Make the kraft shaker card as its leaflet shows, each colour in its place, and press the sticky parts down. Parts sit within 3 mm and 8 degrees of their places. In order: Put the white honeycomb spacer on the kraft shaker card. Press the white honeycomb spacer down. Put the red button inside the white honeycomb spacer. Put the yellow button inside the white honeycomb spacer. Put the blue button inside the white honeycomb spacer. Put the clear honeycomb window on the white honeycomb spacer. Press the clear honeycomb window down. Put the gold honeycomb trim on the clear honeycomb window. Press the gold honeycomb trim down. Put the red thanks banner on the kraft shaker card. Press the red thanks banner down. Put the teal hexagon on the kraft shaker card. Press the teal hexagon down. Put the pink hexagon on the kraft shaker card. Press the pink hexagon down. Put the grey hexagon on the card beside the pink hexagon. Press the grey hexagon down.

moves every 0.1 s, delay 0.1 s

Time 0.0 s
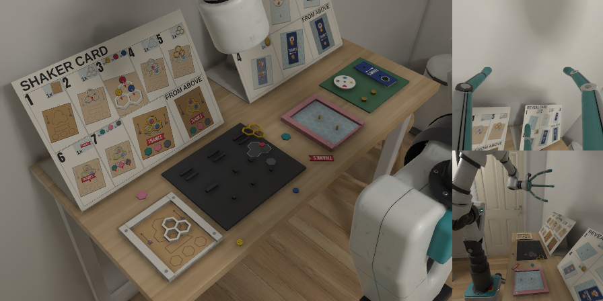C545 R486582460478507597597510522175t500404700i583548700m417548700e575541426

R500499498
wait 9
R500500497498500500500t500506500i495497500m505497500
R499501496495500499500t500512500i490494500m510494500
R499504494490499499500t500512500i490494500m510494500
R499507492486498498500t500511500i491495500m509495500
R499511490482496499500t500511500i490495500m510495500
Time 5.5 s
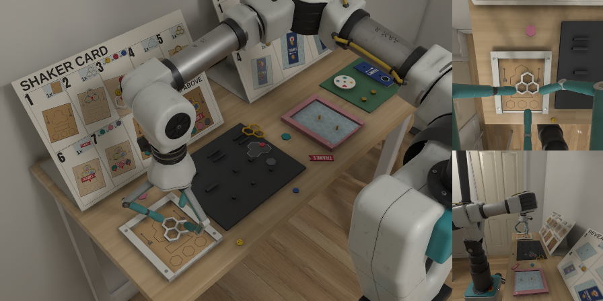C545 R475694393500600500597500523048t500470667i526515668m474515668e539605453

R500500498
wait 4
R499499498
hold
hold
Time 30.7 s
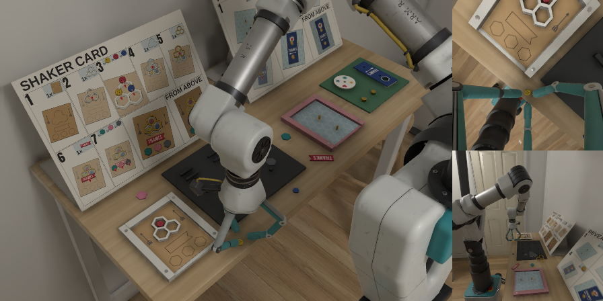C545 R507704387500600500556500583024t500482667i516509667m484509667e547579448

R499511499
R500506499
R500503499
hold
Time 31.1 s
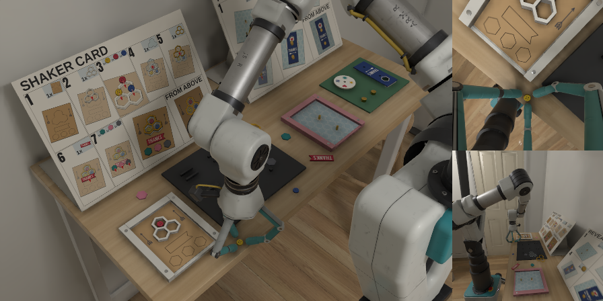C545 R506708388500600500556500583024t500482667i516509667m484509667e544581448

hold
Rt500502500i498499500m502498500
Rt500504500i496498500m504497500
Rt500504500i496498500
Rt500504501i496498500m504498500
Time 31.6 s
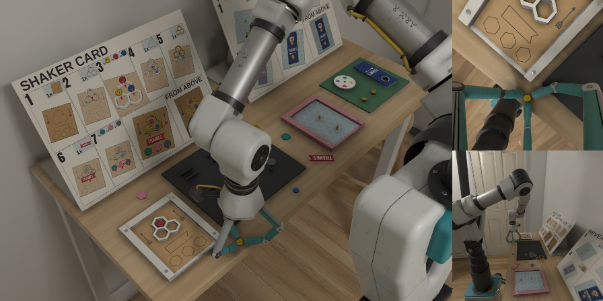C545 R506708388500600500556500583017t500485667i513508667m487507667e544582448

Rt500504501i496497500m504498500
Rt500504501i496497500m504498500
Rt500505500i499500500m501500500
Rt500501498i497499498m503499498
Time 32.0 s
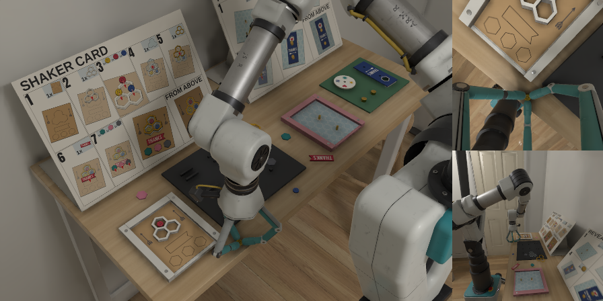C545 R506708387500600500556500583009t500489668i510505668m490505668e544582448

Rt500502498i495497497m505497497
Rt500502498
hold
R500499498
hold
R500497499
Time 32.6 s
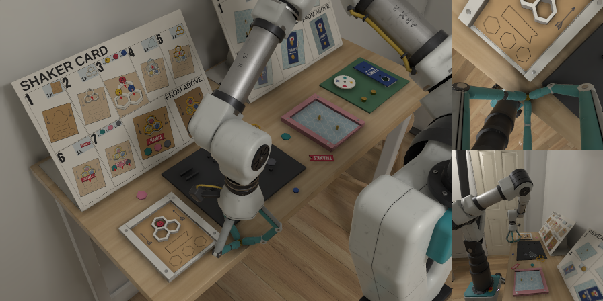C545 R506708388500600500556500583008t500491666i509505667m491505667e544582448

R499495499t500503499i495497497m506497497
R499492499
R500490499t500505497i493497496m507497496
R500491499
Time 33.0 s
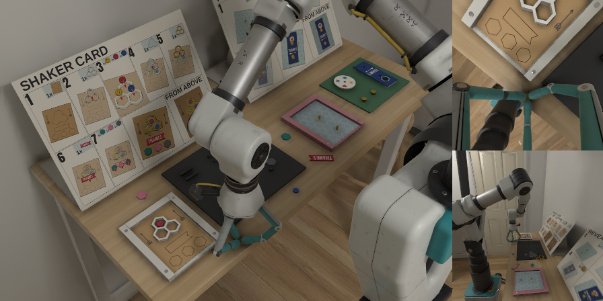C545 R506706388500600500556500583007t500490666i509505667m491505667e545581448

Rm507496496
hold
hold
hold
R499494498
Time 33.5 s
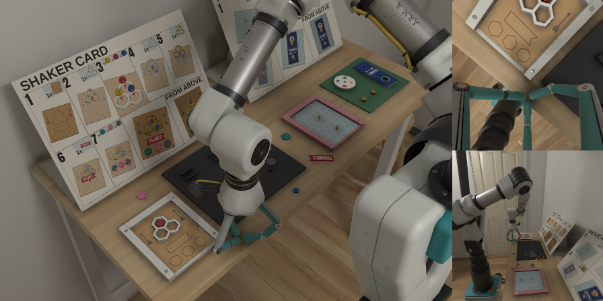C545 R506705388500600500556500583007t500490666i509505667m491505667e546580448

R497488499
R485481500
R471478501
R455481502
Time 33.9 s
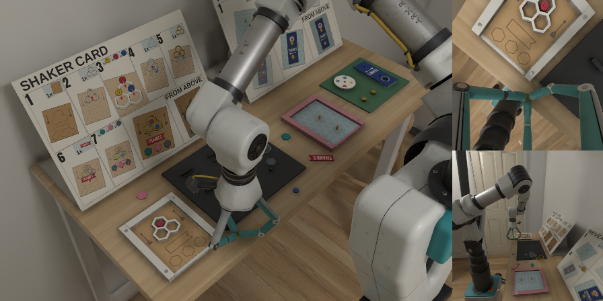C545 R504701388500600500556500583007t500490666i509505667m491505667e547579448

R444487502
R438493503e476516486
R437498503
R441501503
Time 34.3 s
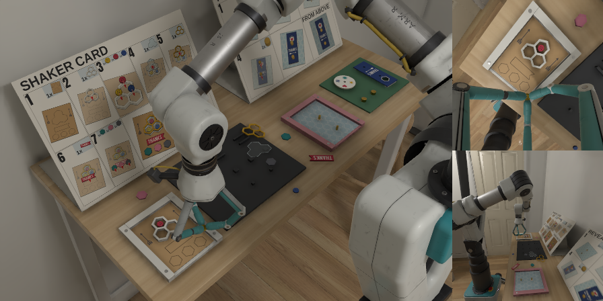C545 R486697389501600500556500583007t500490666i509505667m491505667e542582446

R448503503
R461504501
R474504501
R486503500
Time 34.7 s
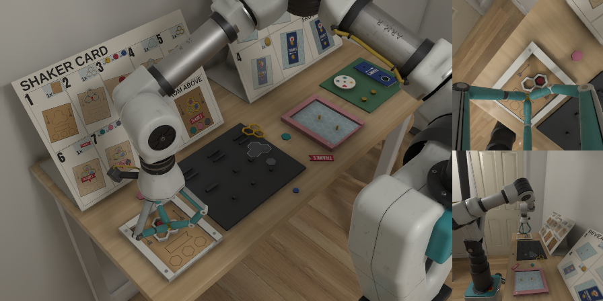C545 R470698390501600499556500583007t500490666i509505667m491505667e534589441

hold
hold
hold
hold
R500503500
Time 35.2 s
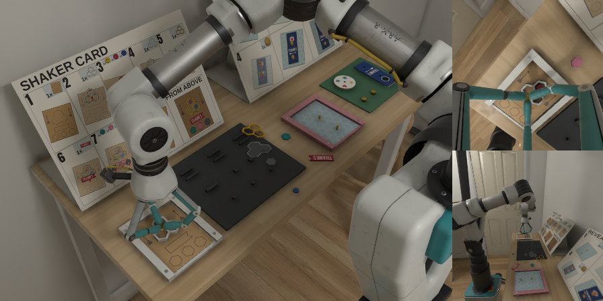C545 R467699391500600500556500583007t500490666i509505667m491505667e533590440

R500507501
R500512501
R500513500
R500511499
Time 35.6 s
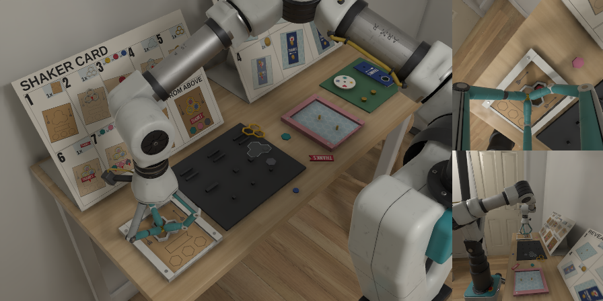C545 R467701391500600500556500583007t500490666i509505667m491505667e532591440

R500508498
hold
Rt500504498i495497497m505497497
Rt500501499i498499499m502499499
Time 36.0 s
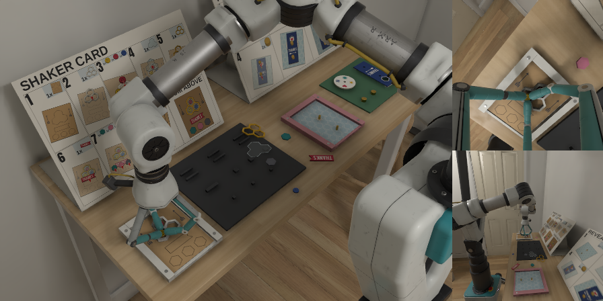C545 R467704391500600500556500583007t500490666i509505667m491505667e532593440

Rt500499500i501500500m499500500
Rt500498500i501501500m499501500
Rt500498500i502501500m498501500
Rt500497500i503502500m497502500
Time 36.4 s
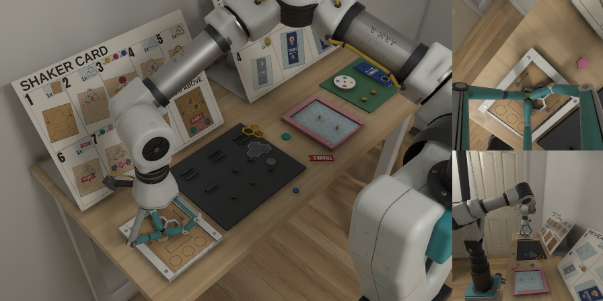C545 R467704391500600500556500583010t500489666i510505667m490505667e532593440

Rt500497501
hold
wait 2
R500492499
R501485499501501501500
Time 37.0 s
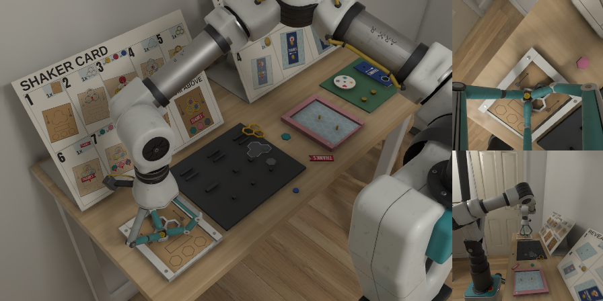C545 R467704391500600500556500583016t500486667i512507667m487507667e532593440

R503476500501502507500
R505472501501502514500t500497500i503502500m497502500
R507474502501502520500t500496500
R509478502501502523500e533460510
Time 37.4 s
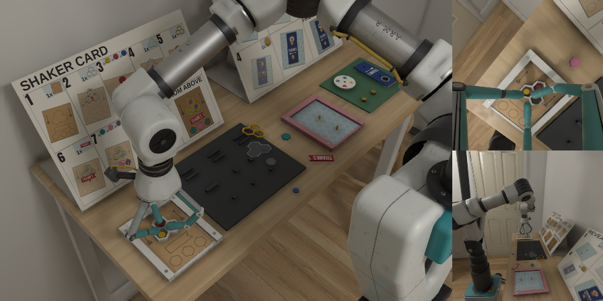C545 R467698391493600501557503582018t500485667i513507667m487507667e535588442

R513480503500503525500e535457505
R517481504500503525500
R522482506500504525500
R527484507500505524500
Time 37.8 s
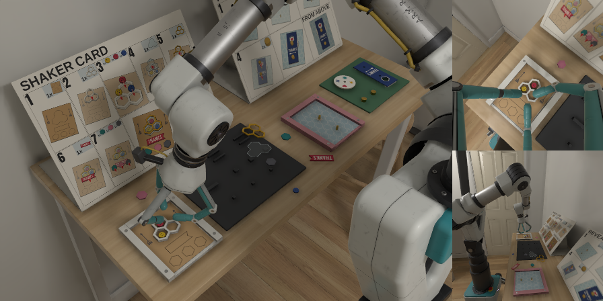C545 R469691393466594502557518580023t500482667i515509667m484509667e546573443

R532488509500505524500e528471497
R536491511500506523500
R539494515499508523500
R542494519498511521500e522526540
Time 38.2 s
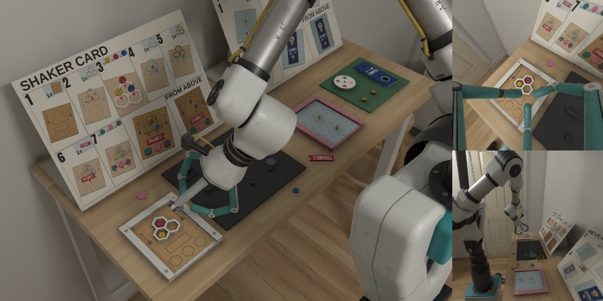C545 R478686397443582505554533578023t500482667i515509667m484509667e556563442

R545494520497512510500e528512530
R548495520496512497500e536490513
R548497520495512485500e542473500
R549499519494512479500e545467493
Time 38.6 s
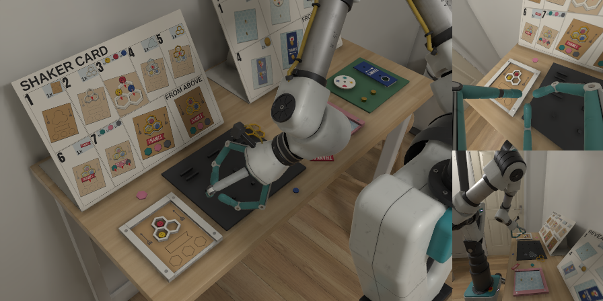C545 R492685404433573511557543570023t500482667i515509667m484509667e566567453

R550500520493512477500
R552501520493513477500
R555504521492513477500e552503520
R557509520492512477500e551524535
